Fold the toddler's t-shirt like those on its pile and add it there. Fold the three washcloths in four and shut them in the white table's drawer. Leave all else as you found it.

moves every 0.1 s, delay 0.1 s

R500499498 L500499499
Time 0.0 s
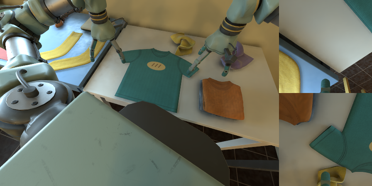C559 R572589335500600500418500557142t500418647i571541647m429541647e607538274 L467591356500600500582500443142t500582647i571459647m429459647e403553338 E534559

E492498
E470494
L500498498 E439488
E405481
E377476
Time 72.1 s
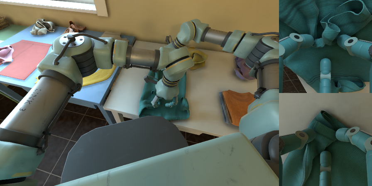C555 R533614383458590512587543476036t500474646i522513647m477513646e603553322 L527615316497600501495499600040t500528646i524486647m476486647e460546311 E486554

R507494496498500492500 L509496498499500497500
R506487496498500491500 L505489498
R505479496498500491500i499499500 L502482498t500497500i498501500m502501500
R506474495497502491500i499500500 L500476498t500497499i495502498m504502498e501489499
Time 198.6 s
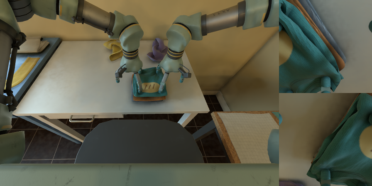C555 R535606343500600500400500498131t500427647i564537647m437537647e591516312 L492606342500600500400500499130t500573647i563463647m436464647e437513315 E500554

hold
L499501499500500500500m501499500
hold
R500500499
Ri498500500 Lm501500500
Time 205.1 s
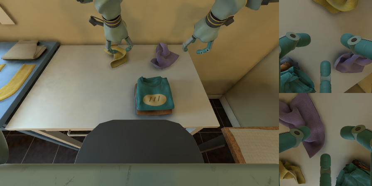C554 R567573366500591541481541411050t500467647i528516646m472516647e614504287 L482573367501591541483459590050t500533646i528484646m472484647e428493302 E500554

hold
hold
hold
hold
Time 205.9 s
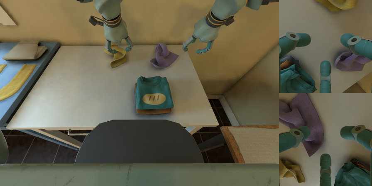C555 R560575370499591542483542411050t500467647i528516646m472516647e608507294 L475575369500591542482458589050t500533646i528484646m472484647e421496305 E500554

hold
hold
R498500501499499500500t500505500i496498500m504498500 L503500500499501500500
R498500503 L507502501
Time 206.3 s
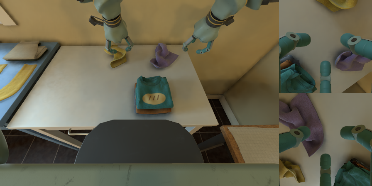C555 R560575370499591542483541411050t500467647i528516646m472516647e608507295 L475575370500591542482458589050t500533646i528484646m472484647e421496306 E500554

R497503507497498499500t500505500i496498500m504497500 L513505504497502500500
R496505510496497499500t500505500i496497500m504497500 L518508507496503501500
R495507514494496499500t500504500i496497500m504498500 L523510509494504501500
R494508516494496499500t500502499i497498499m503498499 L526512510493504502500
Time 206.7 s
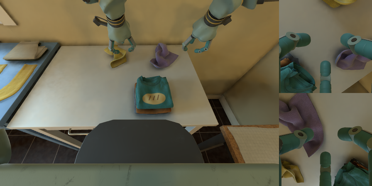C555 R559576372499592540485539409039t500473647i524514646m476514647e606508297 L479576371500592540484461591050t500533646i528484646m472484647e425498309 E500554

R494508517493496498500t500506498i493496497m507496497 L528512511493504501500
R493509517493496498500t500501500i498499500m502499500 L528512511493504501500
R493509516493496498500t500504499i495498499m505498499 L528512511494505501500
R493509517494495498500t500506498i493496497m507496497 L528513511494505501500
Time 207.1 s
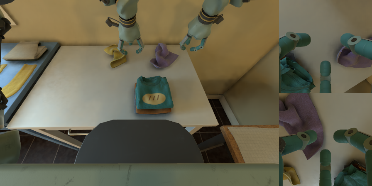C555 R557579378499595532490531406027t500478645i519511645m482511645e599510303 L488581375500595532489469594050t500533646i528484646m472484647e435504314 E500554

R494509517494495498500t500498501i502501501m498501501 L528513511494505501500
R494508517494495499500 L528513511493504501500
R494508515494496499500t500495502 L527511509494504501500
R494506514494497499500 L524510508494504501500
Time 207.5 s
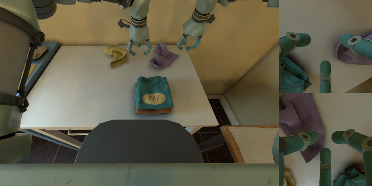C555 R555583384499597524496524403027t500478646i518510645m482510645e592513310 L498586379500597524495476597050t500533646i528484646m472484647e447512318 E500554

R495505510496497499500 L518507506496503501500
R496503507497498499500 L512505504497502500500
R497501503 L506503502
hold
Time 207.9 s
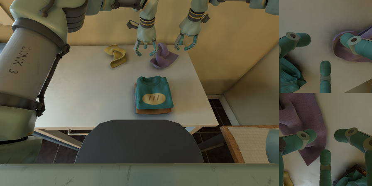C555 R554586388499598518500518402031t500476646i520512646m480512646e585516314 L505589382500598518499482598050t500533646i528484646m472484647e458519320 E500554

L500499498
hold
hold
hold
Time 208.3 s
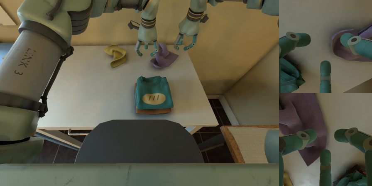C555 R554586389500598517500517402031t500476646i520512646m480512646e584517315 L506590382500598517499483598050t500533646i528484646m472484647e459520320 E500554

hold
L498499499
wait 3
L498500498501502500500i499501500m501501500
L498501498503504499500t500496499i495503498m506503498
L498502498505507498500t500497500i497502500m503502500
L499503497507510496500t500499500i498501500m502501500
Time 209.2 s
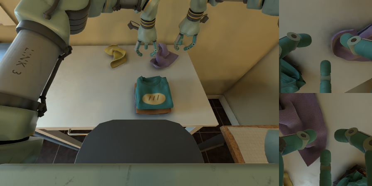C555 R554586389500598517500517402031t500476646i520512646m480512646e584517315 L506590382501598519502481598045t500531646i526485646m474485646e458519320 E500554

L499505497508512496500t500496499i495503499m505503499
L499506497509514495500t500500501i499500500m501500500
L499506497510515495500t500496500i496503499m505503499
L499506497510516494500t500501500i500500501m500500501
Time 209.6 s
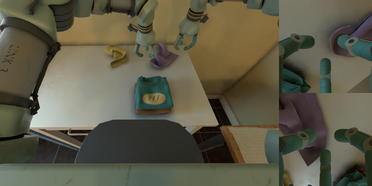C555 R554586389500598518500518402031t500476646i520512646m480512646e584517315 L506592382509596528515471595039t500529646i523487646m477487646e450518321 E500554

L499507497511516494500t500500501i502499501m497499501
L498507498511516494500t500501500
L499507498510516494500
L499507498510515494500m499499500
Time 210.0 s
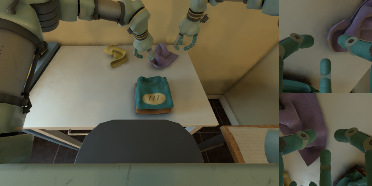C555 R554586389500598518500518402031t500476646i520512646m480512646e584517315 L507595382522590537530458586041t500529647i524486646m476486646e440519321 E500554

L499507497510515494500
L499507497511515495500
L499507497511516495500
L499508498510516495500
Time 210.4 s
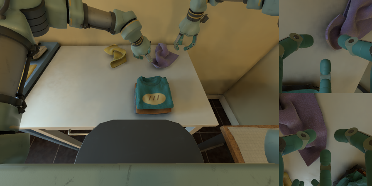C555 R554586389500598518500518402031t500476646i520512646m480512646e584517315 L507597382534584542541446573041t500529646i525486646m475486646e432522321 E500554

L499507498510516494500e481518502
L499507498510515494500
L499507498511515494500
L499508498510515494500
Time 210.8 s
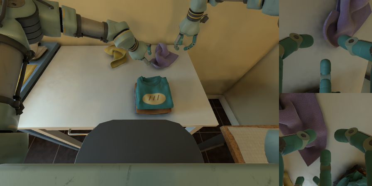C555 R554586389500598518500518402031t500476646i520512646m480512646e585517315 L508600382548576544550435557041t500529646i525486646m475486646e425527321 E500554

L500508498510515495500
L501508499509513495500
L503507500506509497500
L504508500
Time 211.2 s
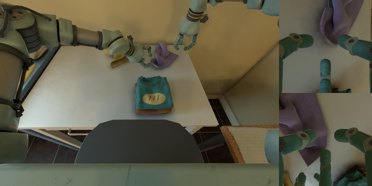C555 R554586389500598518500518402031t500476646i520512646m480512646e585517315 L508603382559568543554426541041t500529646i525486646m475486646e419533321 E500554

L507507502
L508508502
L509507504
L510507505
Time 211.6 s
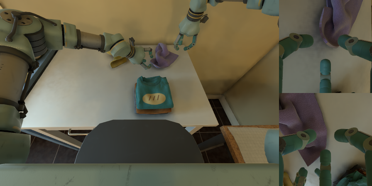C555 R554586389500598518500518402031t500476646i520512646m480512646e585517315 L510606383561567543555426538041t500529646i525486646m475486646e420537322 E500554

L511507506
L511507506
L510506505
L509505504
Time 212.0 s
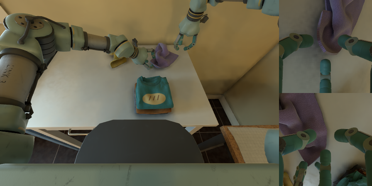C555 R554586389500598518500518402031t500476646i520512646m480512646e585517315 L514609386561567543555426539041t500529646i525486646m475486646e425540324 E500554

L506504502
L504503501
hold
hold
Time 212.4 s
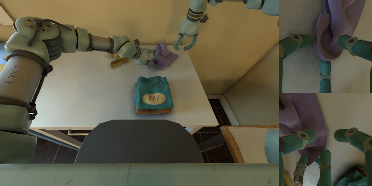C555 R554586389500598518500518402031t500476646i520512646m480512646e584517315 L516611387561567543555426539041t500529646i525486646m475486646e428542325 E500554

L500499498
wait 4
L500499497
hold
hold
L500498497
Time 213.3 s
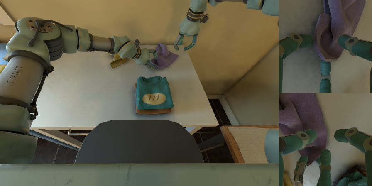C555 R554586389500598518500518402031t500476646i520512646m480512646e585517315 L517611388561567543555426539041t500529646i525486646m475486646e428542325 E500554

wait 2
Li498501500m501501500
Lt500496499i494503498m506503498
L500499498t500500501i499500500m501501500
Lt500497499i496502498m505503498
Lt500499501i501499501m499500501
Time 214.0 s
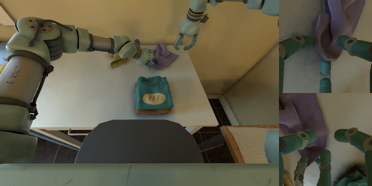C555 R554586389500598518500518402031t500476646i520512646m480512646e585517315 L517611388561567543555426539035t500527646i521488646m478487646e428542325 E500554

Lt500498500i498501500m502501500
Li500500501m500500501
Lt500499500i499501500m502501500
Lt500495498i495503498m506503498
Lt500499500i500501500m501500500
Lt500497499i496503499m504502499
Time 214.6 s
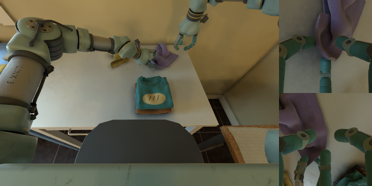C555 R554586389500598518500518402031t500476646i520512646m480512646e584517315 L517611388561567543555426539031t500524646i520488646m480489646e429542325 E500554

Lt500502501i501499501m499499501
Lt500497499i496502499m504502499
L500499498t500497501i499500501m500500501
Lt500501501i501499501m499500501
Lt500498499i497502499m503502499
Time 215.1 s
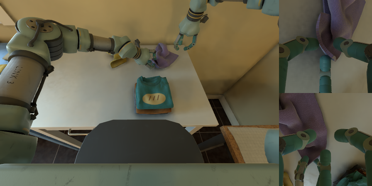C555 R554586389500598518500518402031t500476646i520512646m480512646e584517315 L517611388561567543555426539024t500521646i517490646m483490646e429542325 E500554

Lt500499501i500500501m500500501
Lt500497499i497502499m503502499
Lt500499501i500500501m500500501
L500499498t500499500i499501500m501501500
Lt500496499i496503498m504503498
Lt500499500i499500500m501500500
Lt500497499i496502499m504502499
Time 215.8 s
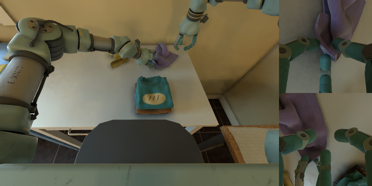C555 R554586389500598518500518402031t500476646i520512646m480512646e585517315 L517611388561567543555426539019t500519646i515492646m485492646e429542325 E500554

Lt500500501i501499502m499499502
Lt500498499i498501499m502501499
L500499497t500499501i500500501m500500501
Lt500499499i498501499m502501499
Lt500496499i495503498m505503498
L500499498t500493497i490506495m510506495
hold
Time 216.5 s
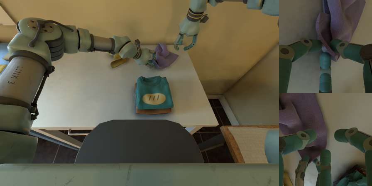C555 R554586389500598518500518402031t500476646i520512646m480512646e585517315 L517611388561567543555426539012t500515645i512493645m489493645e429542325 E500554

Lt500495498
L500499498i495503497m506504497
hold
hold
Lt500495498i494503497
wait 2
Lm507504497
Li494504497
Lm507504496
Lt500494498
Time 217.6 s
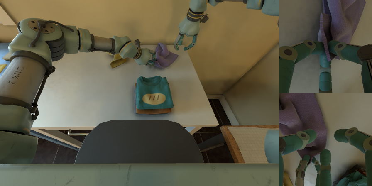C555 R554586389500598518500518402031t500476646i520512646m480512646e585517315 L517611388561567543555426539004t500512645i507495644m492495645e429543325 E500554

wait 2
L499497497i493504496m508505496
L497495495t500494497
L494491493500501500500
L492488491
L490485490499502501500
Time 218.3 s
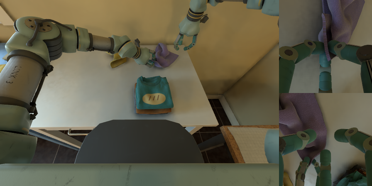C555 R554586389500598517500517402031t500476646i520512646m480512646e584517315 L516610387561567542555426538003t500512645i507495644m492495645e428542325 E500554

L490484489
L489483489499502502500
L488483488499502501500
L488485488499503501500
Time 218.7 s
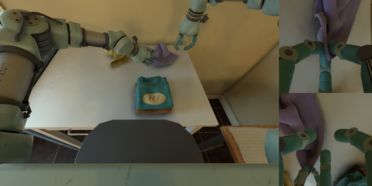C555 R554586389500598518500518402031t500476646i520512646m480512646e585517315 L513605384561568540557427538003t500512645i507495644m492495645e424537323 E500554

L487486487
L486489486500502501500
L484490485500501502500
L483492483499501502500
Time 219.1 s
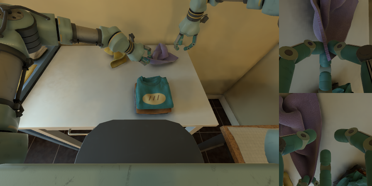C555 R554586389500598517500517402031t500476646i520512646m480512646e585517315 L508601380561569538559428537003t500512645i507495644m492495645e419534321 E500554

L482493482e485490493
L480494481499501501500
L479494480
L478494479499501501500
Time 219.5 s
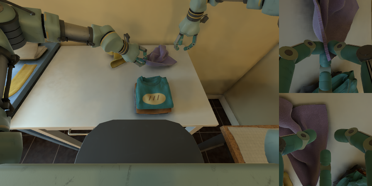C555 R554586389500598517500517402031t500476646i520512646m480512646e585517315 L502599375560571537560429537003t500512645i507495644m492495645e413529318 E500554

L478495479499501502500
L477495478
L477495478
L476495477499501501500
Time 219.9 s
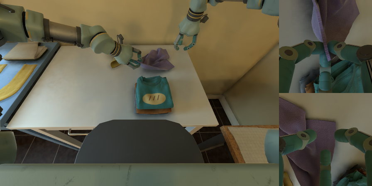C555 R554586389500598518500518402031t500476646i520512646m480512646e585517315 L494597368560572536561430537003t500512645i507495644m492495645e405526314 E500554

L476495477499501502500
L477496477
L478496478
L479496480499501501500e482494486
